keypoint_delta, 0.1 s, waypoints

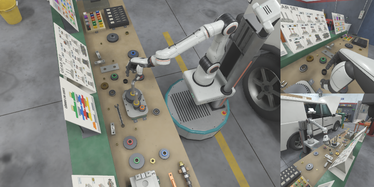R -53 1157 836, -36 88 -30, -63 0 77, 25, tips 22 33 176, 22 98 178, 9 62 105, -14 58 94, -30 55 85. Base. Camera 2060, 1 85 52, 100 -1 0

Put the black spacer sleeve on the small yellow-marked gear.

R490507506497501504504501495t499503500i499498500m500500499r500500500l500500500 B500500500
